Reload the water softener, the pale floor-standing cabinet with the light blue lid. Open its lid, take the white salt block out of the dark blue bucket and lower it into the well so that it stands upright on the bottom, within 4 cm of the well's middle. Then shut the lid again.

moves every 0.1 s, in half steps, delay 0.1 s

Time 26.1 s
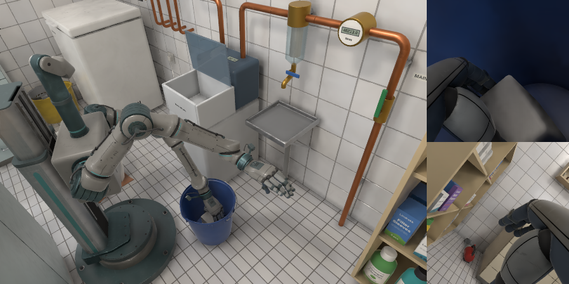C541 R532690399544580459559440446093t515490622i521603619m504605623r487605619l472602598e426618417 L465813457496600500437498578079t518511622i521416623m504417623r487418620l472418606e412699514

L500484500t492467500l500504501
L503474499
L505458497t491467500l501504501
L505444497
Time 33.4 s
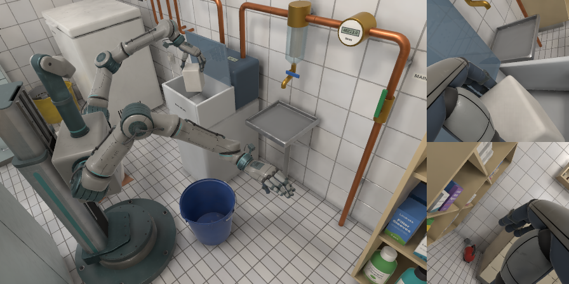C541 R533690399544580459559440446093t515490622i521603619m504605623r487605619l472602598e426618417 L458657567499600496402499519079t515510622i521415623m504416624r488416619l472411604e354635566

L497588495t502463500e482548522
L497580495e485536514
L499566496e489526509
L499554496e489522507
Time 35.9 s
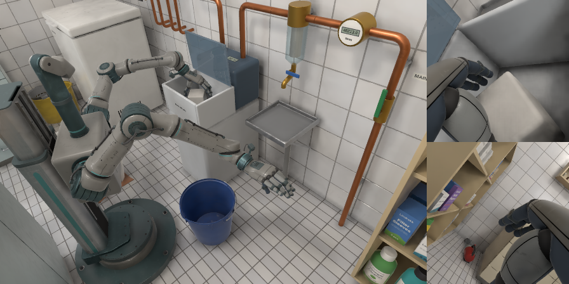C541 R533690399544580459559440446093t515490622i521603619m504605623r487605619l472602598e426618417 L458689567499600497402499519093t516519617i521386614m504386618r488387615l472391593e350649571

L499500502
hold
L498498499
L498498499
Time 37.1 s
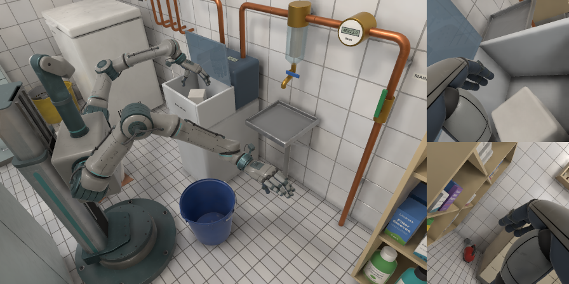C541 R533690399544580459559440446093t515490622i521603619m504605623r487605619l472602598e426618417 L456669568502600496401503517093t515517618i521389615m504387619r488387616l472392594e349644569

L470402526498488480500t500497501m500501501r500502501e475522506
L467404529497486476500t500491503i500504502m500503501r500503501l500502502e475540511
L466406533497484476500t500498501i499500500m500502500r500502501e479534508
L467406531497484478500t500492502i500504501m500504501r500503502l500503502e482516503
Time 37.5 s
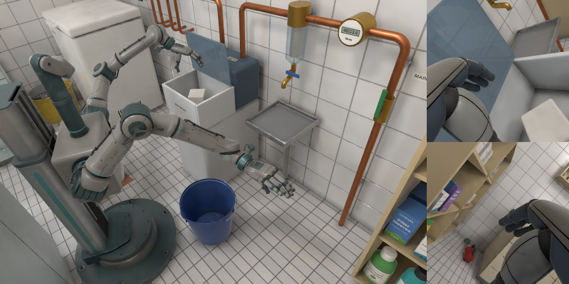C541 R533690399544580459559440446093t515490622i521603619m504605623r487605619l472602598e426618417 L450648574520598496402520506093t515511621i521392616m504390620r488390617l472394595e343650571

L467406531497484478500t500502500i500502502m500502502e489506501
L467404531497484476500t500497500i500502501m500501500r500503502l500503502e487508500
L468406534497486476500t500485502i500508502m500504501
L475412538497486476500t500499500i500502501m500501500r500502501
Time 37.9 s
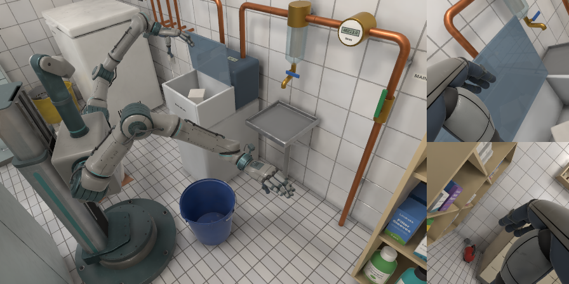C541 R533689399544580459559440446093t515490622i521603619m504605623r487605619l472602598e426618417 L443627581537593496407537494093t515506621i521396618m504393621r488393619l472397598e341651571

L495424555498488480500t500495501i500504502m500502501
L517444571498490487500t500509500i500498501m500500502e530470493
L541474581
L552504580501498496500
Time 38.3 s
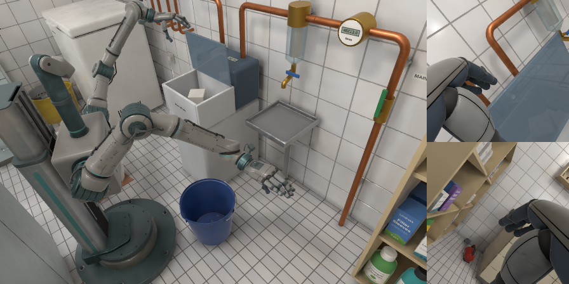C541 R532690399544580459559440446093t515490622i521603619m504605623r487605619l472602598e426618417 L446614595547588498412546487093t515508622i521397619m504394623r488394619l472398598e347644569

L537544554
L509578524
L476574490
L450552460500500500500
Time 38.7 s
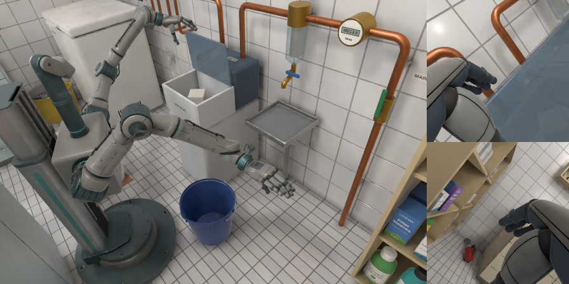C541 R533690399544580459559440446093t515490622i521603619m504605623r487605619l472602598e426618417 L449626601548588499413547487093t515510622i521395619m504394623r488394619l472398598e344650571

L434532445
L431534442
L433540442i502506503
L434546445
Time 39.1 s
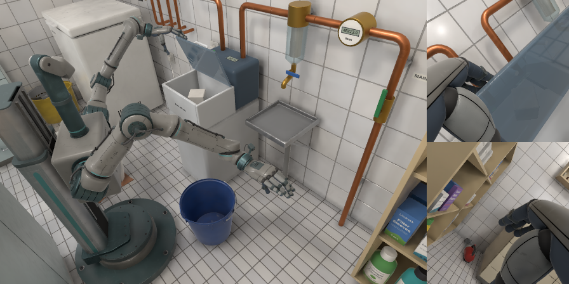C541 R532690399544580459559440446093t515490622i521603619m504605623r487605619l472602598e426618417 L434633589549587499414549487093t515511622i521394618m504394623r488394619l472398598e332666571

L437550448498502506500i501506502
L436556450
L443562454
L449568458e458570467
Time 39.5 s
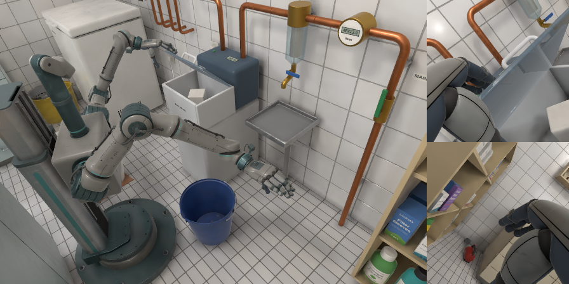C541 R533690399544580459559440446093t515490622i521603619m504605623r487605619l472602598e426618417 L421645578548588499413547487093t515510622i522398620m504394623r488394619l472398598e324683567

L455576464i500501501
L462580469499504502500i501500500
L470580475i501500500
L478576482i500500499
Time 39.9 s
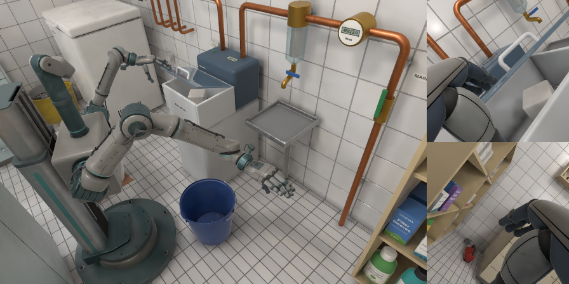C541 R533690399544580459559440446093t515490622i521603619m504605623r487605619l472602598e426618417 L412662571548588498413547488093t515510622i522398619m504394623r488394619l472398598e315699557

L487564489
L492552493499500502500e492536466
L495544496i500499500m500501500
L497536497e487516477
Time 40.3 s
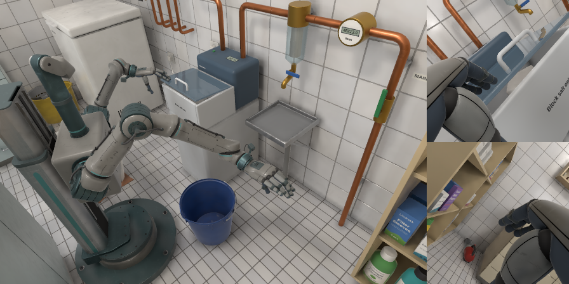C541 R533690399544580459559440446093t515490622i521603619m504605623r487605619l472602598e426618417 L410674570547588498412547488093t515510622i522397619m504394623r488394619l472398598e312708548

L498520499e487502487
L498506499m500502500
hold
Lm500503500
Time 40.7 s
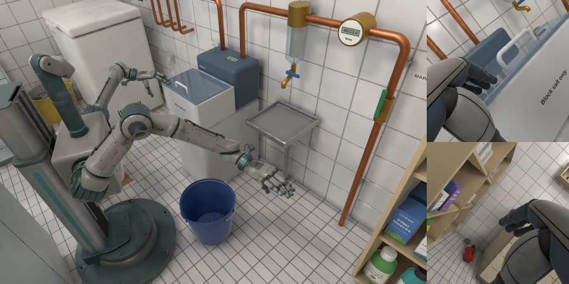C541 R533690399544580459559440446093t515490622i521603619m504605623r487605619l472602598e426618417 L410677569547588498412547488093t515510622i522397619m504393623r488394619l472398598e311708546

L500496500
L500476500
L498450499m501503500
L486428491m501500500
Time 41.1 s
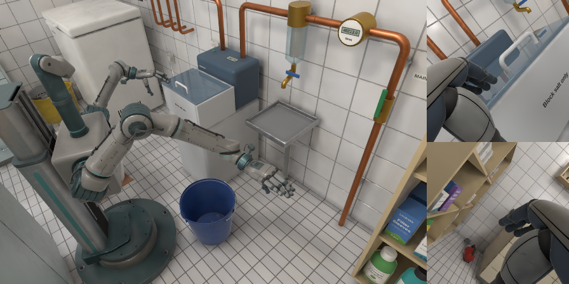C541 R533690399544580459559440446093t515490622i521603619m504605623r487605619l472602598e426618417 L409671569547588498412546488093t515510622i522397619m504396623r488394619l472398598e311705550

L474414483m500499500e509456537
L469416479e512456533
L470428482
L476446484
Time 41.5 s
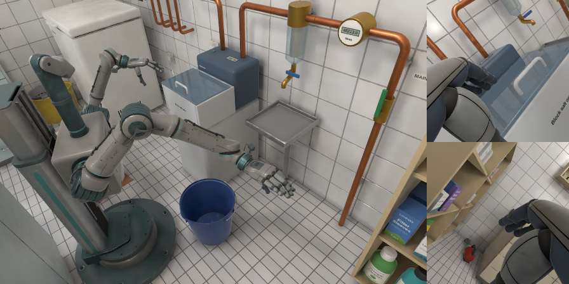C541 R533690399544580459559440446093t515490622i521603619m504605623r487605619l472602598e426618417 L403654565547588498412546488093t515510622i522397619m504395623r488394619l472398598e313695557

L482464490
L491482495
hold
L500500500
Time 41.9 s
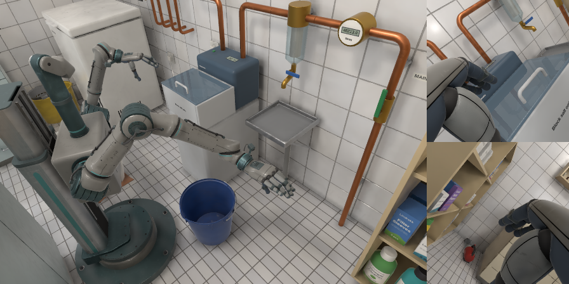C541 R533690399544580459559440446093t515490622i521603619m504605623r487605619l472602598e426618417 L401649564547588498412546488093t515510622i522397619m504395623r488394619l472398598e313692558

hold
hold
hold
hold
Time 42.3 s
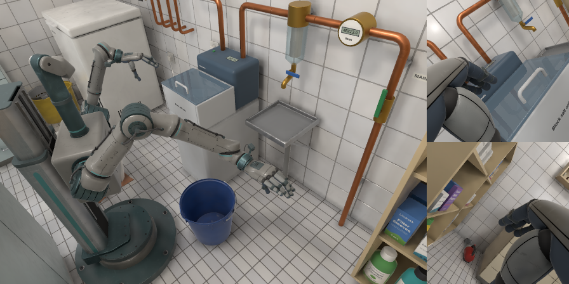C541 R533690399544580459559440446093t515490622i521603619m504605623r487605619l472602598e426618417 L401649564547588498412546488093t515510622i522397619m504395623r488394619l472398598e313692558

hold
hold
hold
hold
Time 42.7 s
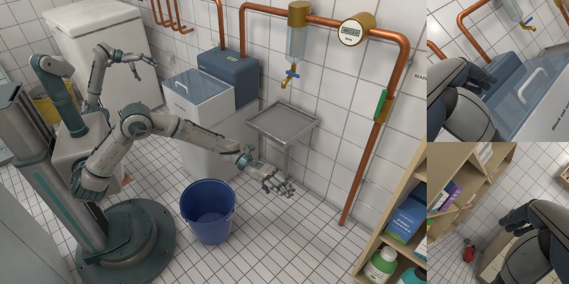C541 R533690399544580459559440446093t515490622i521603619m504605623r487605619l472602598e426618417 L401649564547588498412546488093t515510622i522397619m504395623r488394619l472398598e313692558

done
